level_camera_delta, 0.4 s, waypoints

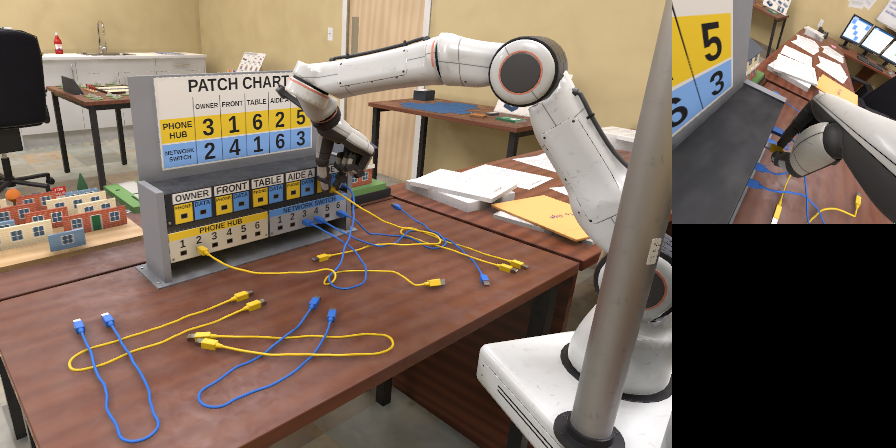R 2 353 1200, -16 97 18, 77 1 64, 2, tips 23 49 177, 23 80 178, 9 65 89, -15 62 79, -32 60 72. Base. Camera 508, 1 36 93, 100 -2 0

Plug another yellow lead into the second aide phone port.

R499500502500500500498t501512497i502489496m500500500r500500500l501500500 B500500500
